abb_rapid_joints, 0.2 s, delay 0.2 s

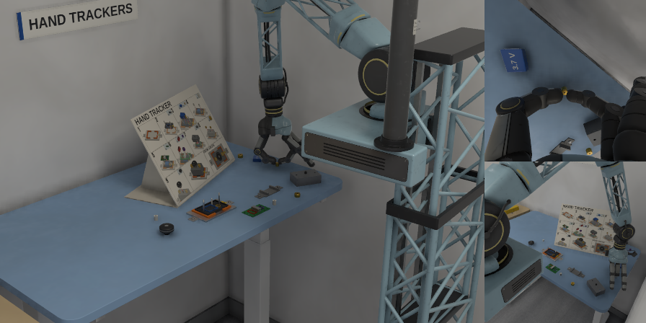R joints 8 59 -18 107 32 23 101, 607 -250 866, -8 -4 -100, -86 -51 9, 5, tips 0 -16 158, 30 121 160, 0 12 160, -30 120 161. Torso joints 692. Base. Camera -758 1565 1791, 60 -71 -38, -77 -64 0
MoveAbsJ [8.3,58.6,-18.1,106.5,31.8,22.8,100.9], vmax, fine, tool0;
g_MoveTo 4.7;
Set_thumb [0.0,-16.2,157.7];
Set_index [30.3,121.4,160.0];
Set_middle [0.0,11.9,159.8];
Set_ring [-30.3,119.7,160.9];
Set_torso [692.4];
Set_base [0.0,0.0,0.0];

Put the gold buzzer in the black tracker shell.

MoveAbsJ [7.5,56.6,-19.2,107.4,31.3,24.2,101.2], vmax, fine, tool0;
g_MoveTo 0.0;
Set_thumb [0.0,-11.1,155.8];
Set_index [30.3,109.7,168.9];
Set_middle [0.0,3.9,155.8];
Set_ring [-30.3,107.2,169.5];
